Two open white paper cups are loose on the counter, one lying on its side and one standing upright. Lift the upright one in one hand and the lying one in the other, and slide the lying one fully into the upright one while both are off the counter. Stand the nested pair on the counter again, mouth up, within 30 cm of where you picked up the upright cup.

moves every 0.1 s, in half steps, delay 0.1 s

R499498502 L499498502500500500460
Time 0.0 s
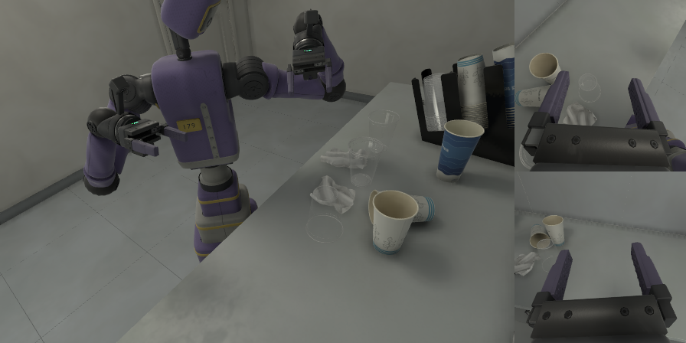C537 R452573372587507451453481414068e384617409 L520568404491550414402508515068e544593466

L503506495506500499460
L513518486516498496460
L526534473525498494469
L535552460531498490500
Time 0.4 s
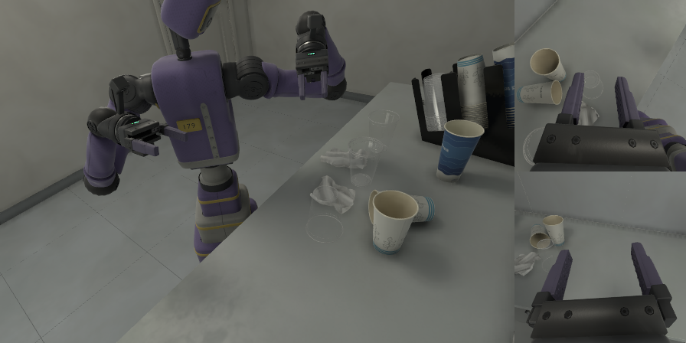C537 R452573372587508450453481414068e384616409 L523571401492557418402508516028e544591466

L542562453533496490500
R497500503 L547566449531494490500
L547568449530494488500
L548568451528492489500
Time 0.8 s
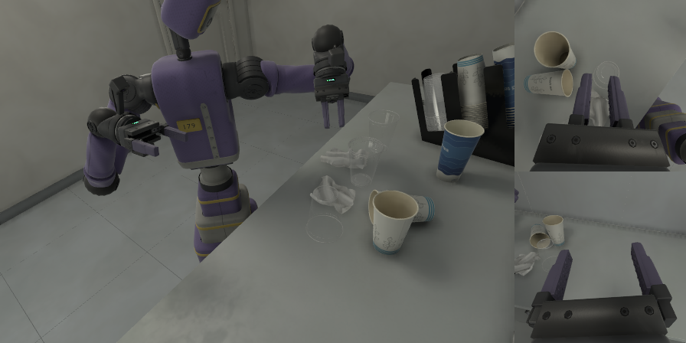C537 R452573372587507450453481414068e384617409 L533586390498575434402511515018e546586464

L546568452526488487500
L546568454526484487500
L541566459524482488500
L533562465520480489500
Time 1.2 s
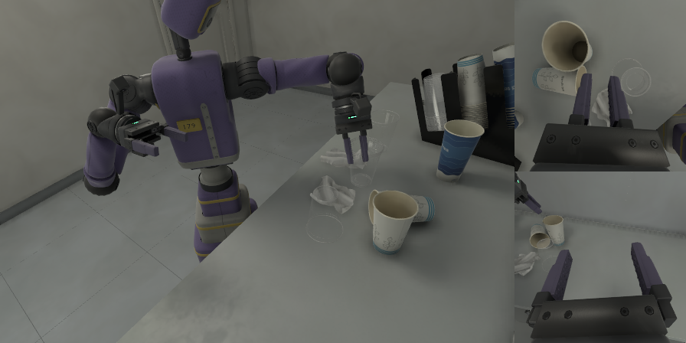C537 R452573372587507450453481414068e383617409 L543601379510587452402517509018e547576457

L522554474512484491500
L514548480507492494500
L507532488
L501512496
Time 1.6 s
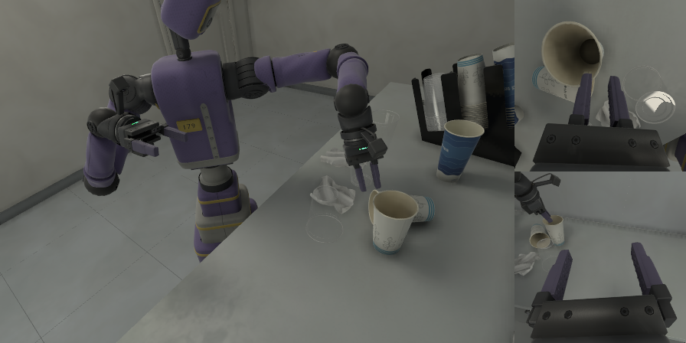C537 R452573372587508450453481414068e383617409 L548612374519590462402521502018e546569448

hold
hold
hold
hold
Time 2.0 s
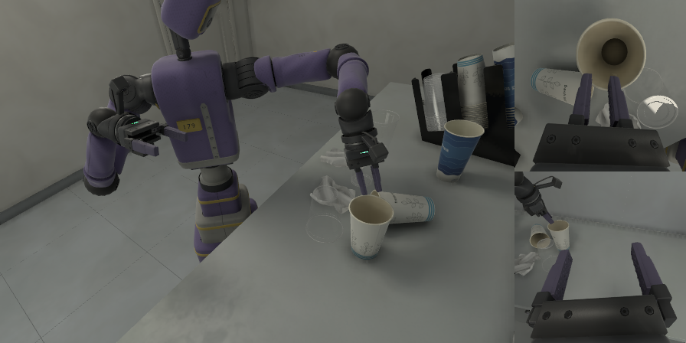C537 R452573372587507451453481414068e383617409 L548614373519590461402521502018e546568447

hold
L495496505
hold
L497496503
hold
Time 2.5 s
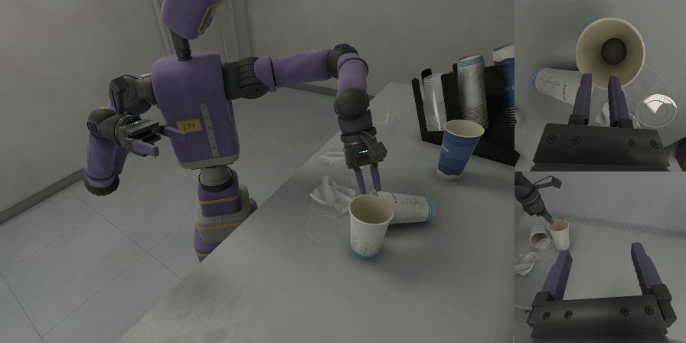C537 R452573372587507451453481414068e383617409 L548614373519590461402521502018e546569447

hold
L480498501506500499500
L459498500510502498500e493482471
R496498501 L450492498508502498500e492486469
L450488498506502499500e491482471
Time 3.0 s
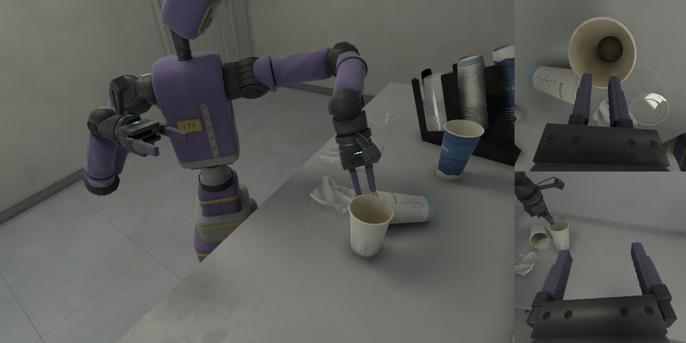C537 R452573372587507451453481414068e383617409 L545614373520591464402522503018e546567445

L460496496504502499500
L473504492502502500500
L486504495502502501500
hold
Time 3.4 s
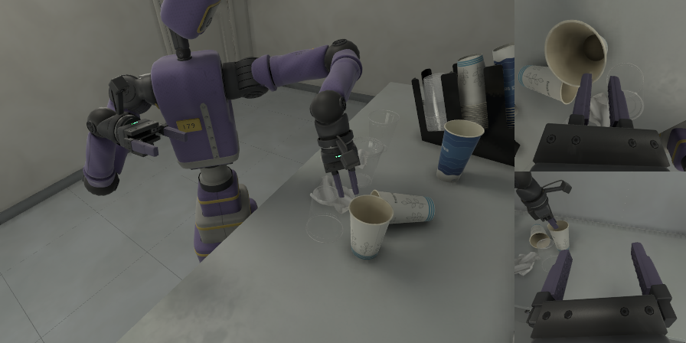C537 R452573372587507450453481414068e383616409 L536613371520592467403523505018e544564440

L497498503500500500500
hold
hold
L501516498
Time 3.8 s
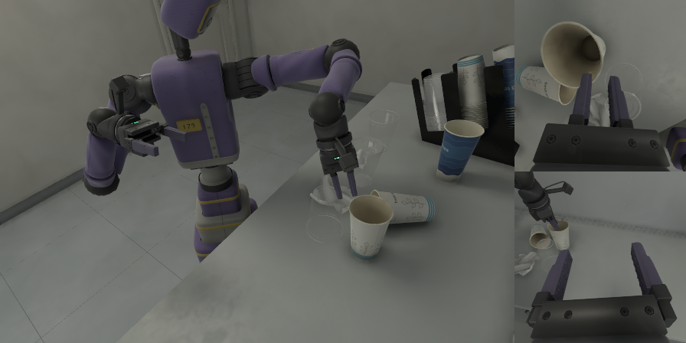C537 R452573372587507451453481414068e383616409 L535614371520593468403523506018e544563439

L506534490498500500500
L507540488
L506536490
L502530493
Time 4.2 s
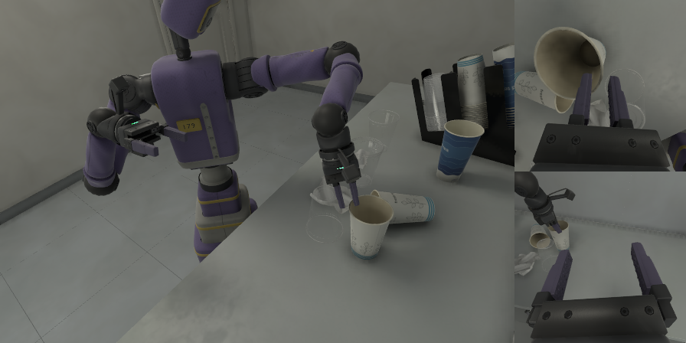C537 R452573372587508450453481414068e383616409 L537620368519593468403522505018e543564437

L503522495e491494482
L501510498
hold
hold
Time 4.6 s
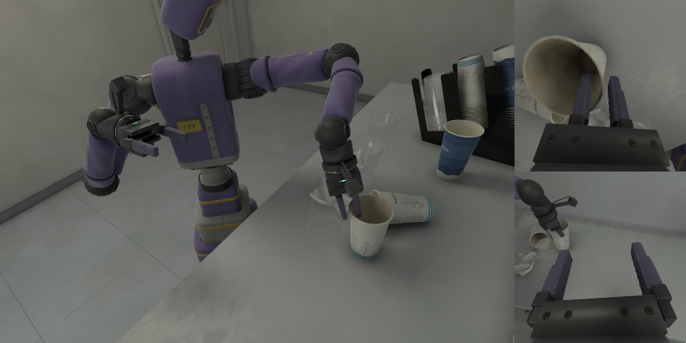C537 R452573372587508450453481414068e383617409 L538625367519593467403522506018e542564434

L497498503500500500497
L497498503500500500496
hold
L499496502500500500497
hold
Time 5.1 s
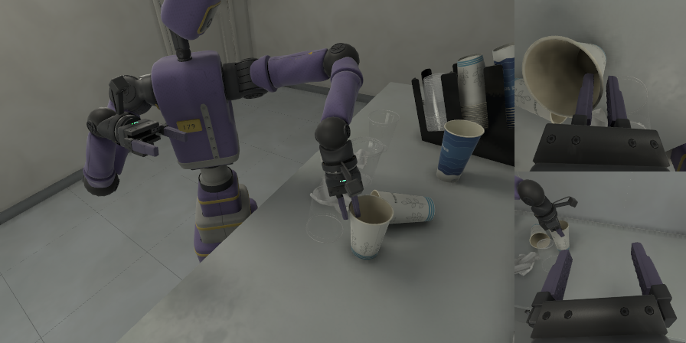C537 R452573372587507451453481414068e383617409 L537625367519593467403522506014e542564434

L497498503500500500497
hold
L499498502500500500497
L499498502
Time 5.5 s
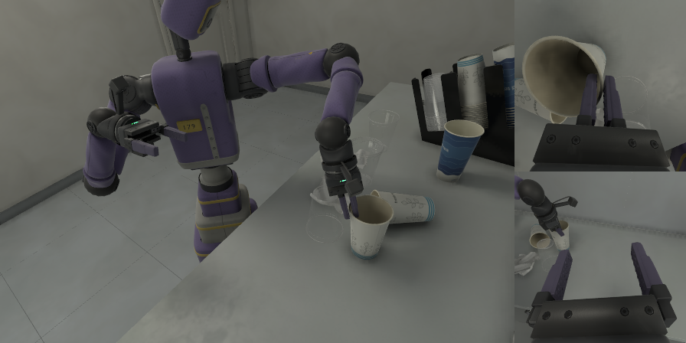C537 R452573372587507451453481414068e383617409 L537625367519593468403522506008e542564434

hold
hold
hold
L484498494500502498500
L467498482500504498500
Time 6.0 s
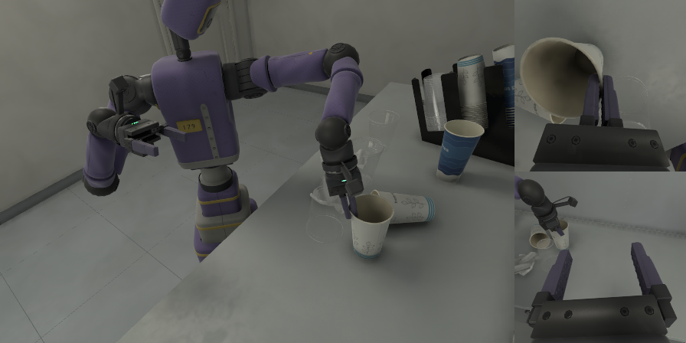C537 R452573372587507451453481414068e383617409 L538625367519593468403522506003e542564434

L451498475500504500500e472476453
L438498474500506500500
L429496480498506500500
L427498489498506500500
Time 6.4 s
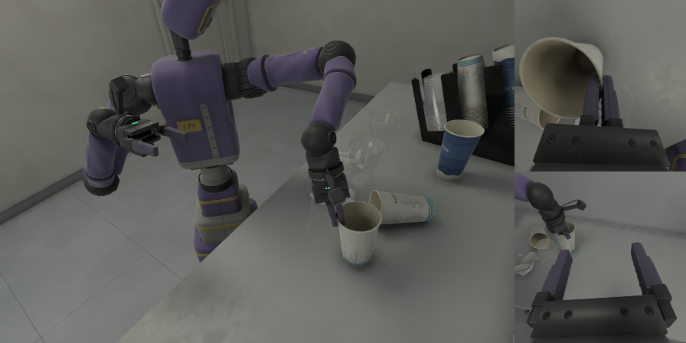C537 R452573372587507450452481414068e383616409 L528625361519593467403523509003e537560426

L425498498500508500500
L425498506500508502500
L433498512500506502500
L444498516500504500500
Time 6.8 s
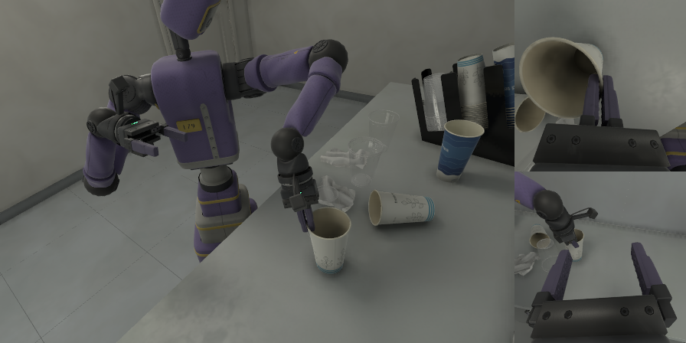C537 R452573372587507450453481414068e383616409 L512625360517592466404522514003e531557419

L455498517500504500500
L467500516
L482500511e496506493
hold
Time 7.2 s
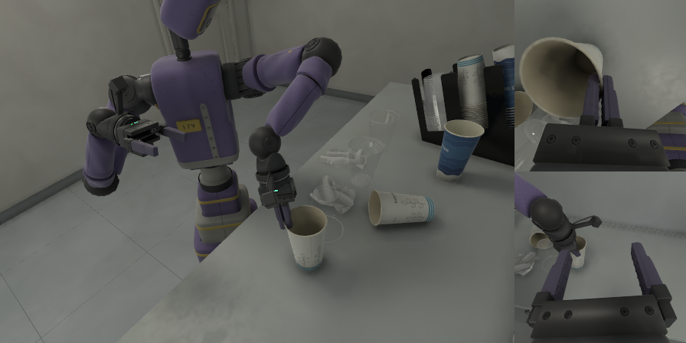C537 R452573372587507451453481414068e383616409 L502625363516593465404522517003e528555416

hold
hold
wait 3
L501498504
hold
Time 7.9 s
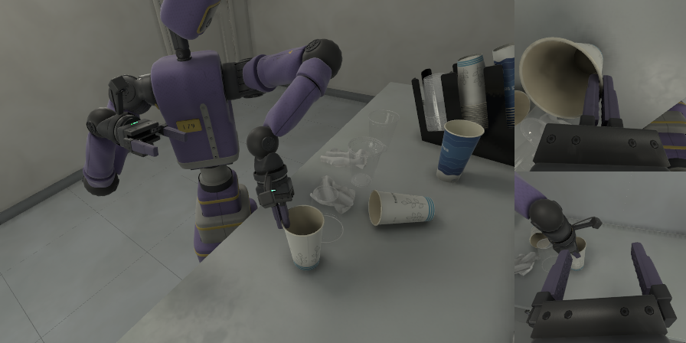C537 R452573372587507451453481414068e383616409 L501625363515593466404522517003e528555416

hold
hold
L499498502500500500517
hold
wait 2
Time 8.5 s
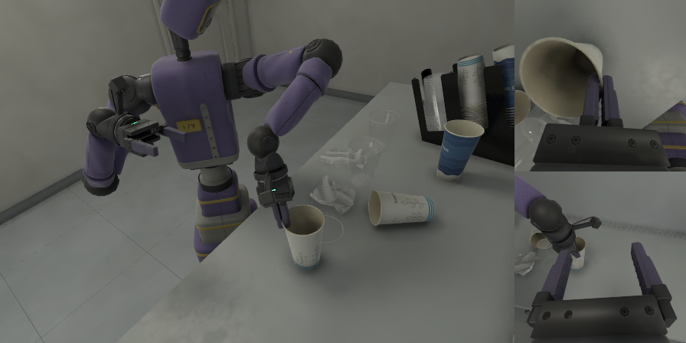C537 R452573372587507451453481414068e383616409 L501625363515593466404522517006e528555416

hold
hold
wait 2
L493464514500500500503
R503500503500498500500 L490426527500494500500
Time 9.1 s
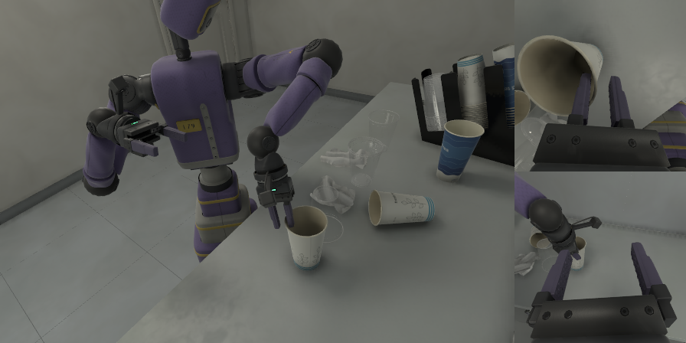C537 R452573372587507451453481414068e383616409 L501625363515593466404522517020e528555416

R521504503505494505500 L503402536499478504500
R544516502511488510500 L518394539499460511500
R565538498512484514500 L539414542497448513500
R576558498514484513500 L555440546497442511500e529500551
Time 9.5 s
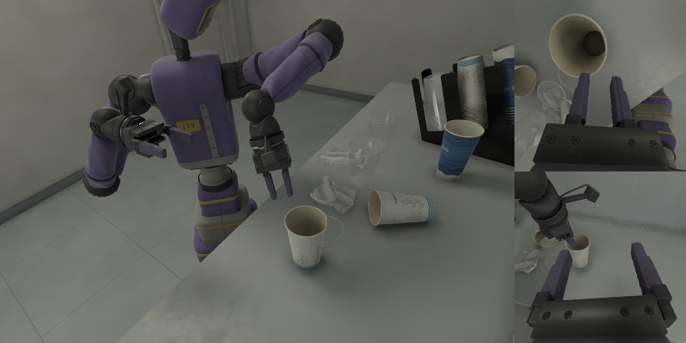C537 R457575372589512455457483411068e386615406 L502606370517593467402518501023e531547426

R576574498513488511500 L565470548498440507500
R571586497511492510500 L570496549499440502500
R565592498510496508500 L572516548497440497500
R559598498512498505500 L574532550496440493500
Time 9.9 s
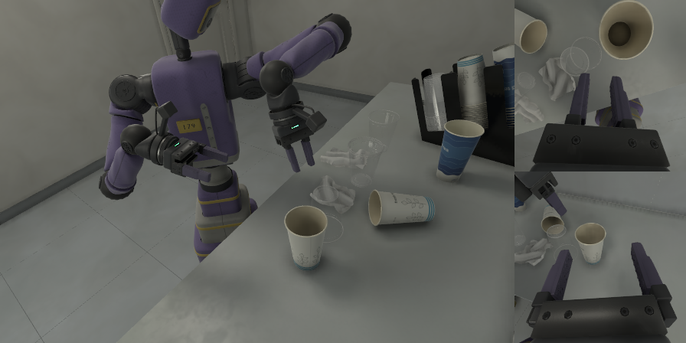C537 R473591370591524465467488406068e396619406 L516599380524593474410512459023e538549437

R555602497509500502500 L574546548496440491500
R553606497509502502500 L576556547495440487500
R549610496509502502500 L576566547492442485500
R545612497508504500500 L575574545492444483500e519554518
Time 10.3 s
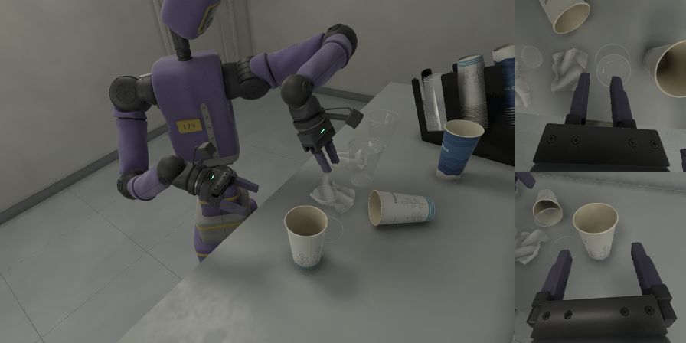C537 R487613369590529468468494405068e403625413 L532608389539591484437514423023e543557444

R540608496508504498500 L570576542494448483500
R536598495506504500500 L565574537492456485500
R532582494 L552564528493472489500
R528562495502500500500 L538550519497486495500
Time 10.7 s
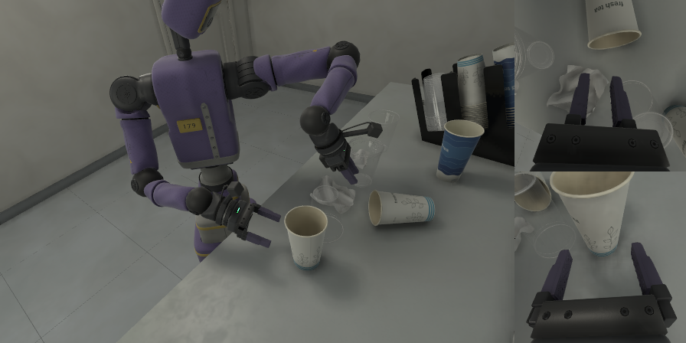C537 R497636368590530468466499406068e409628417 L548625397552585497472514405023e546568448

R516534496502500500500 L519528512500494498500
R502510500
L497498505500500498500
hold
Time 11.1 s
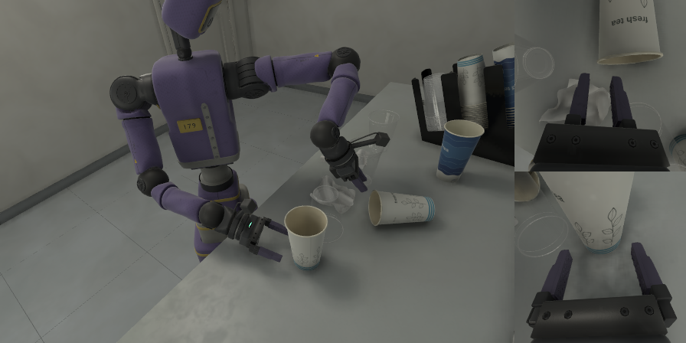C537 R501645367590531468466500406068e413627416 L554632400554584499479513403023e547570448

L499498502
hold
hold
hold
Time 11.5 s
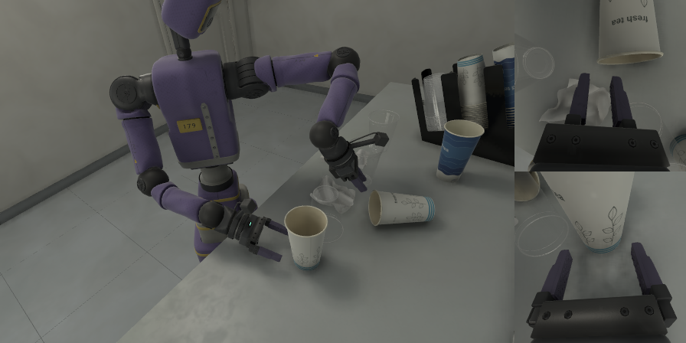C537 R501645367590531468466500406068e413627416 L554632400555584499479513403023e547570448

R497496505
R495494505 L497496503
hold
hold
hold
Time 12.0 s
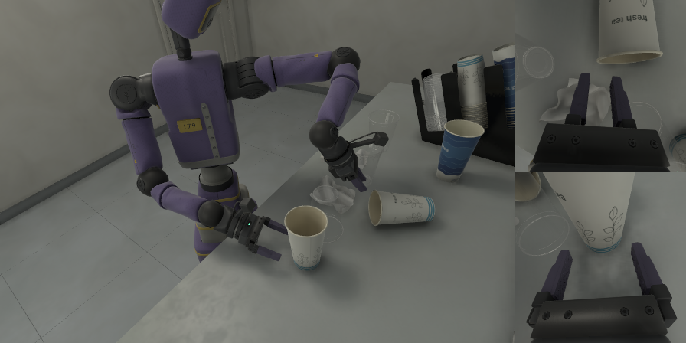C537 R500645367590531468466500406068e413627416 L553632400555584499479513403023e547570448

R519508495 L510514506
R538518486 L520530505500498500500
R543516483 L526536504
R542508486 L524534504
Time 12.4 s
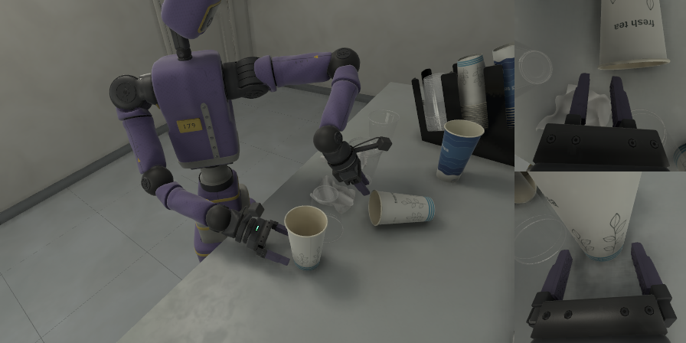C537 R506648365590531468466500406068e417625414 L557637400555584500479513403023e547570447

R534502489 L517526504
R523498492 L511516503
R510496498 L503506503
L499500504
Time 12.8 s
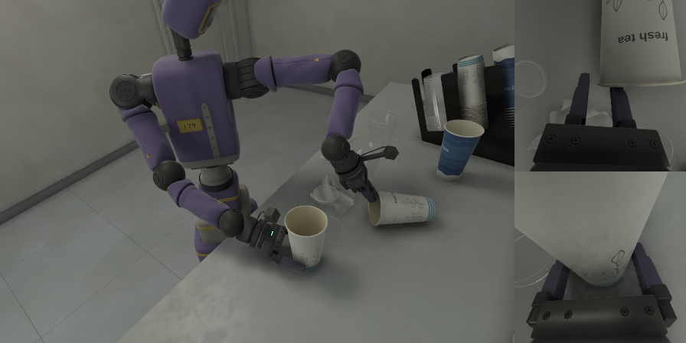C537 R514649362590531468466500406068e428619411 L561643400555584500479513403023e546571445

hold
hold
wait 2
R495494505
hold
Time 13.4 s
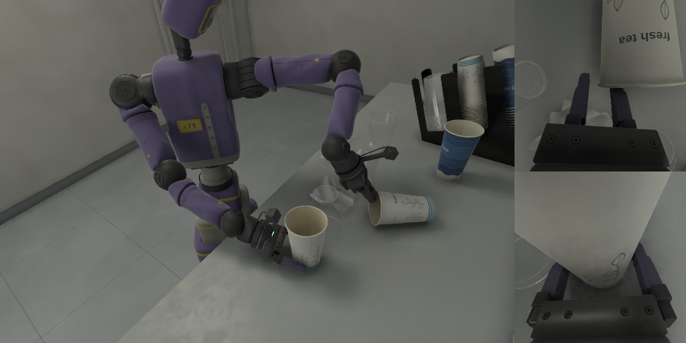C537 R514649362590531468466500406068e429619411 L561643400555584500479513403023e546571445

hold
hold
R497496505500500500497
hold
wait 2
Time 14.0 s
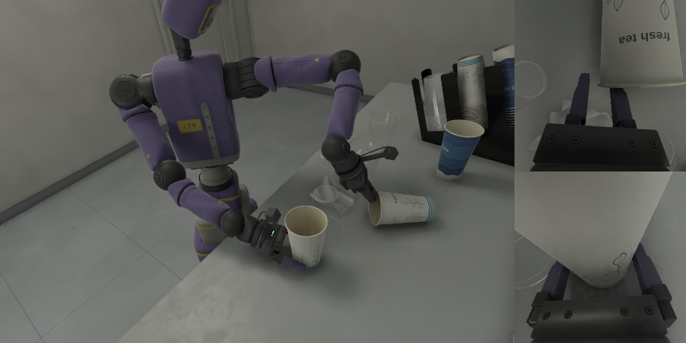C537 R514649362590531468466500406066e428619411 L561643400555584500479513403023e546571445

hold
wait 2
R497494505498500500497
R497494505498500500496
R495496503500500500509
